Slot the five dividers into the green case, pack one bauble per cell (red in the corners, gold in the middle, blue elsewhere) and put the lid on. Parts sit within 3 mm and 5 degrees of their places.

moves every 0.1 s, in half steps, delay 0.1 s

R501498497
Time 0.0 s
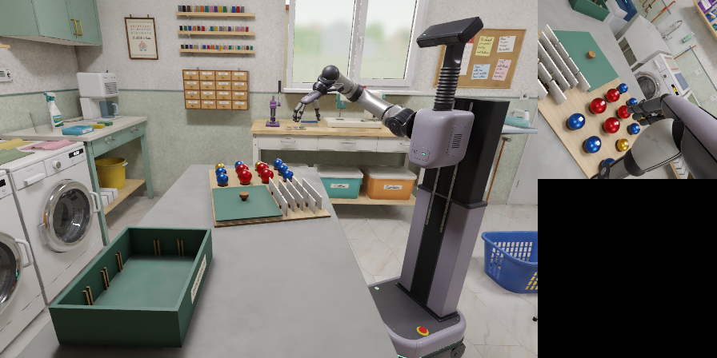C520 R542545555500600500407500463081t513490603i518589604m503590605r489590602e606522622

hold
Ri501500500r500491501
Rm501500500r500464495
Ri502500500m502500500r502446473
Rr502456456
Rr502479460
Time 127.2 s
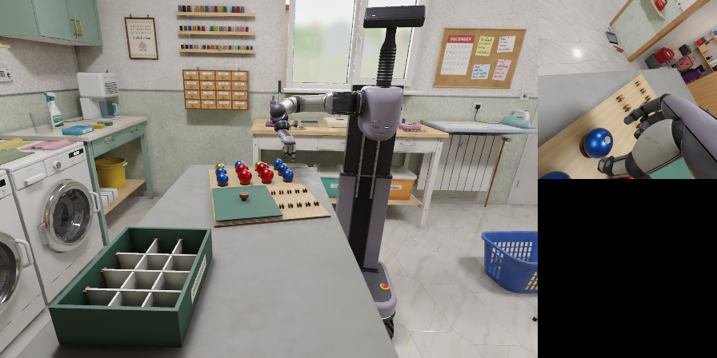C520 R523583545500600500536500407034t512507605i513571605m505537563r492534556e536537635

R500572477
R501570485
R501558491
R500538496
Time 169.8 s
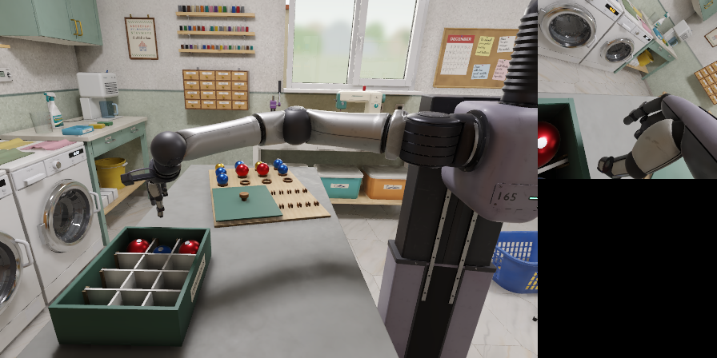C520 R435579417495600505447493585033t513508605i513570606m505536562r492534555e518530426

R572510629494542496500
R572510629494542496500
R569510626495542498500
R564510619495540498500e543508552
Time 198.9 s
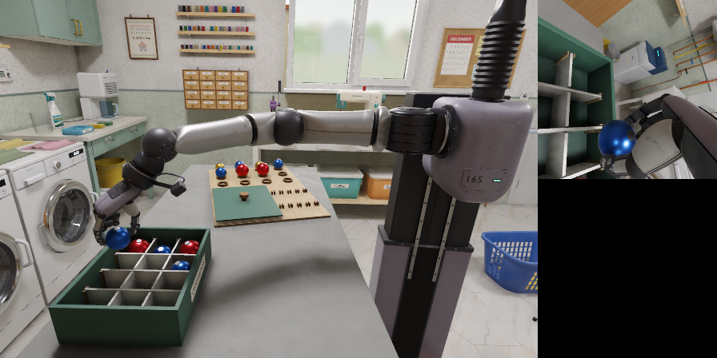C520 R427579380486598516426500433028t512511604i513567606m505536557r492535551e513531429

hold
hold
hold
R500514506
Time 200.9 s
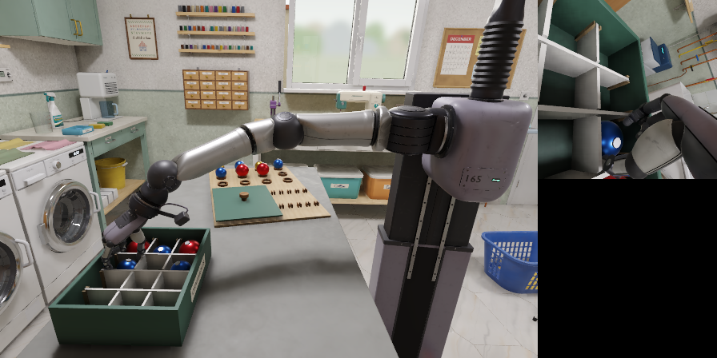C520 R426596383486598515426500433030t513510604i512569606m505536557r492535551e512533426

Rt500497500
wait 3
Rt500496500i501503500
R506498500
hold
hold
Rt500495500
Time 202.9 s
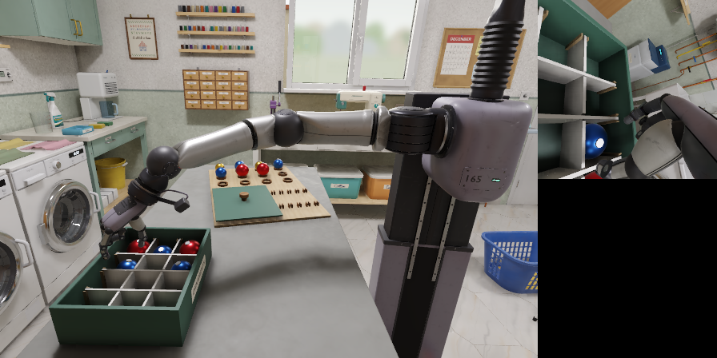C520 R427587382486598515426500433037t513505604i513572606m505536558r492535551e513532430

R586442506494504496500m500500503
R612464509494504496500m500500502
R629486509492504495500r500500501
R637500506491506493500m500500501
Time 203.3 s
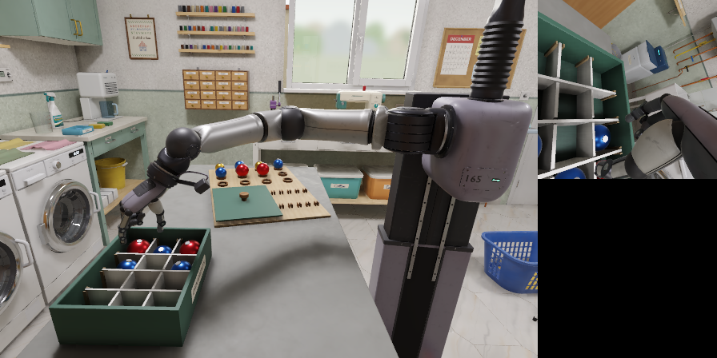C520 R440579383489599513424500435041t513503605i512576606m505536561r492534555e516531443

R639508505490506491500
R641510505490506491500
R641512505490504491500
R641512505489504489500
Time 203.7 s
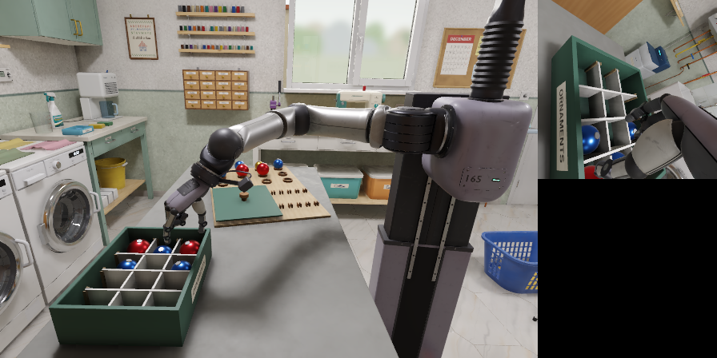C520 R462580384492599508422499437041t513503605i512576606m505536562r492534555e523531458

R639512505491504488500e545492556
R634510505492506490500
R619510504493504492500
R597508502493504492500
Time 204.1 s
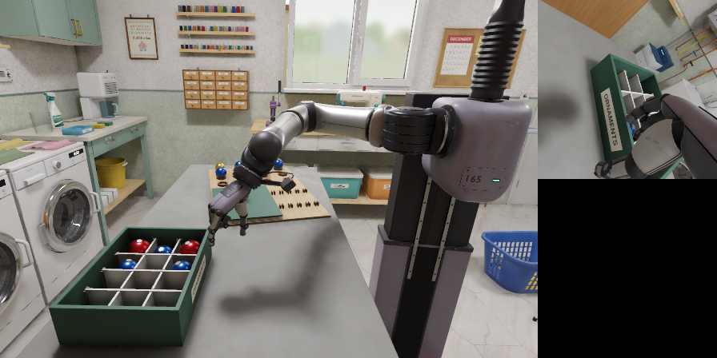C520 R484581385497600503420499440041t513503605i512576606m505536562r492534555e530530467

R567506502
hold
hold
hold
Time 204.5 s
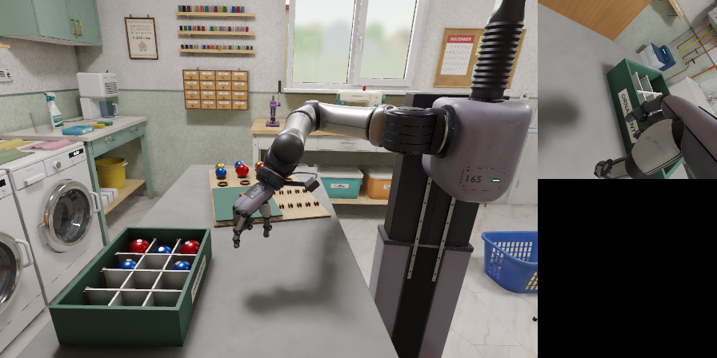C520 R494582385499600500420499441041t513503605i512576606m505536562r492534555e534530472

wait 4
R501500497
hold
hold
B498500500
B494499500
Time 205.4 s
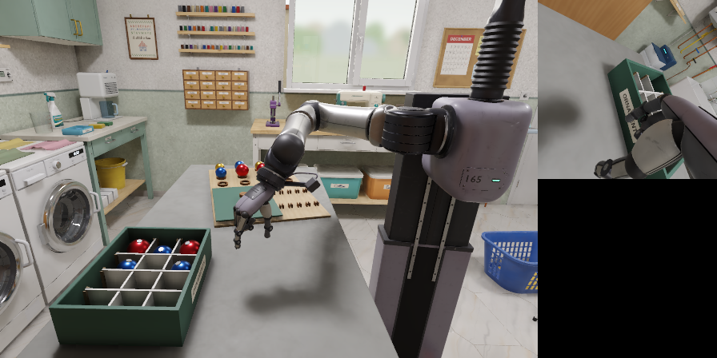C520 R494583385500600500420500441041t513503605i512576606m505536562r492534555e534530472

B488498500
B481497500
B474496500
R501498504 B468496500
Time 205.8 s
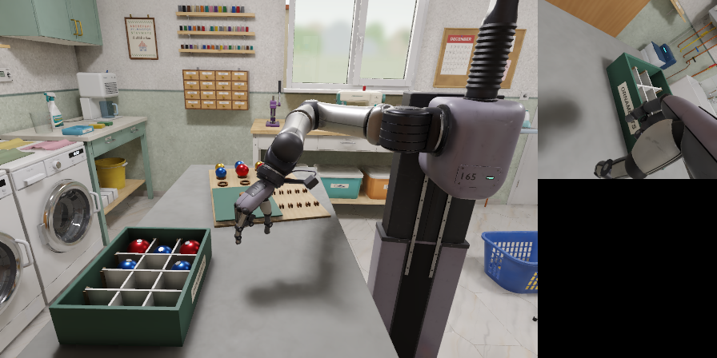C520 R494583391500600500420500441041t513503605i512576606m505536562r492534555e534530477

B462495500
B457494500
B452493500
B447492500
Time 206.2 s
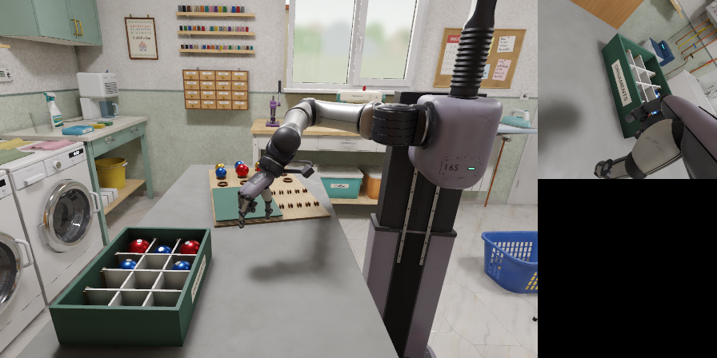C520 R495583409500600500420500441041t513503605i512576606m505536562r492534555e534530493

B443492500
B439491500
B436491500
B433491500
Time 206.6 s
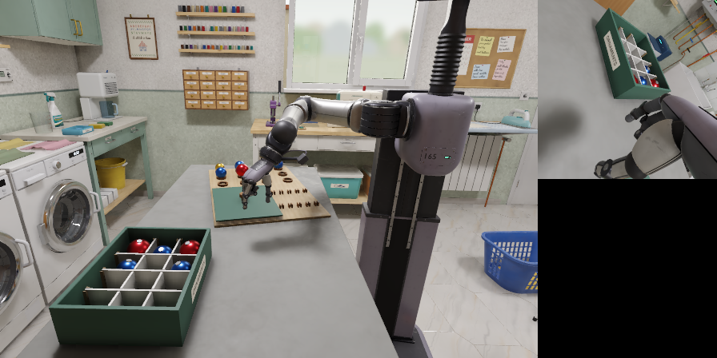C520 R495583436500600500420500441041t513503605i512576606m505536562r492534555e534530519

B432490499
B430490499
B429490500
B429490500
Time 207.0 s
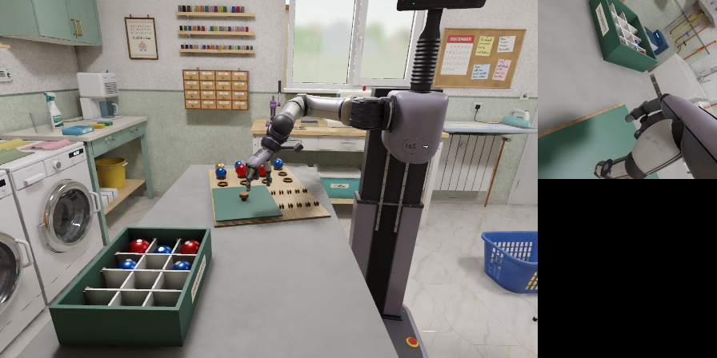C520 R495583467500600500420500441041t513503605i512576606m505536562r492534555e535530549

B430490500
B431490500
B433490500
B435491500
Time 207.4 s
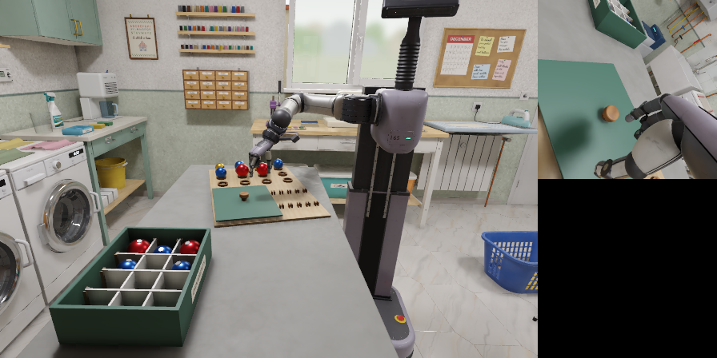C520 R495583498500600500420500441041t513503605i512576606m505536562r492534555e535530581

B437491500
B441492500
B445492500
B450493500
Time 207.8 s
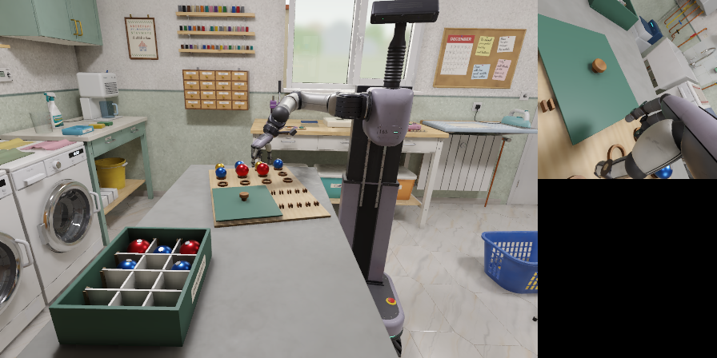C520 R495583526500600500420500441041t513503605i512576606m505536562r492534555e535530609

B455493500
B460494500
B465495500
B472496500
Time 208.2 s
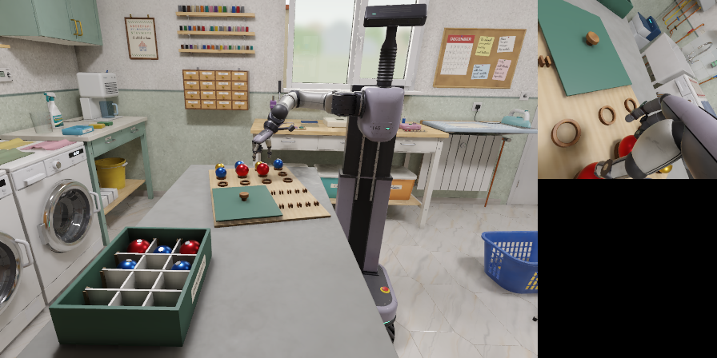C520 R495583545500600500420500441041t513503605i512576606m505536562r492534555e535530630

B478497500
B484498500
B491499500
hold
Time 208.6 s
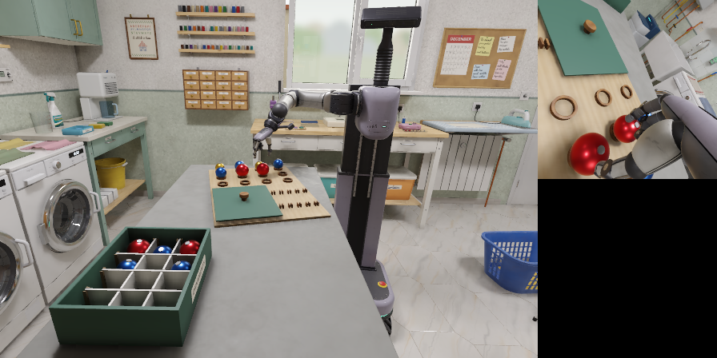C520 R495583555500600500420500441041t513503605i512576606m505536562r492534555e535530640

hold
hold
hold
hold
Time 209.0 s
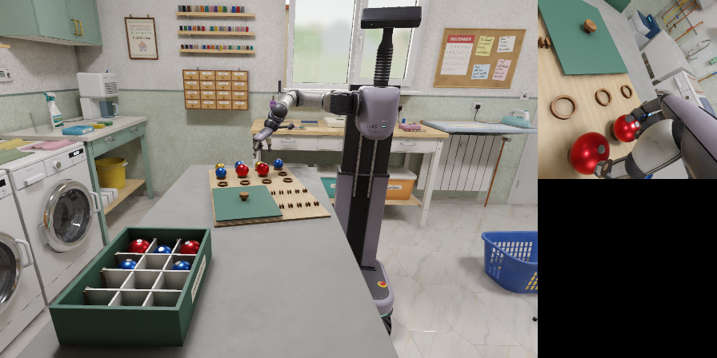C520 R495583554500600500420500441041t513503605i512576606m505536562r492534555e535530641

R503516503
R505536507
R505556507
R503568507
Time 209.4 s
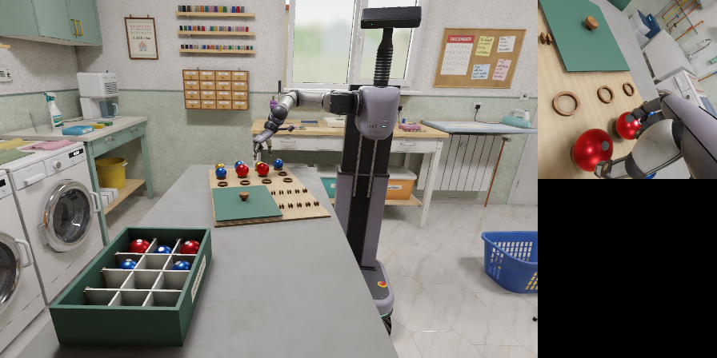C520 R496586555500600500419500441041t513503605i512576606m505536562r492534555e536530641

R504564505
R503554501
R504534499
hold
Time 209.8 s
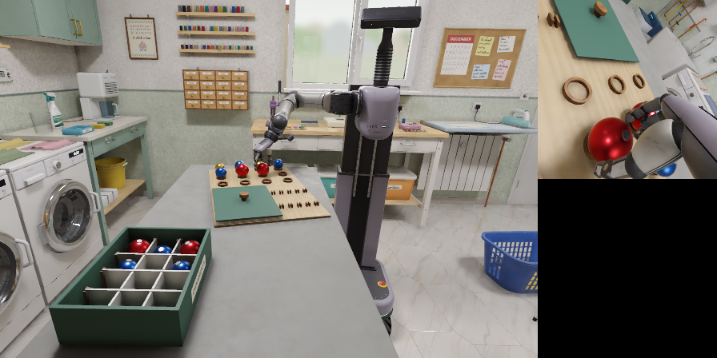C520 R496596556500600500419500441041t513503605i512576606m505536562r492534555e535532641

hold
Rt499503500i500497500
Rt499504500
Ri500497500
Rt500503500i500497500
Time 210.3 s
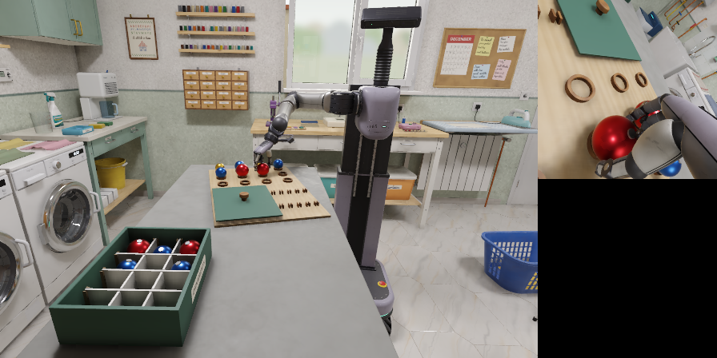C520 R496597556500600500420500441037t512505605i512573606m505536562r492534555e535533640

Rt500503500i500497500
Rt500498500i500497500
Rt500501500i500499500
Rt501504500i501497500m500500498r500500498
hold
Ri500496500m500500497r500500497
Rt500504500
